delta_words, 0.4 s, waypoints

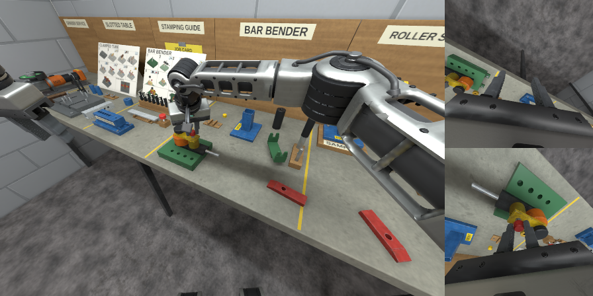R -105 301 422, -11 94 32, -95 0 -31, 21. L -397 212 279, 2 99 16, -99 0 12, 55. Base. Head -3 42. Camera 411, 0 67 74, 100 0 0

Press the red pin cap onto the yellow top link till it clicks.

R down 1 near 2 tipaway 0 close 21 L down 1 tipaway 0 B500500500 E497499
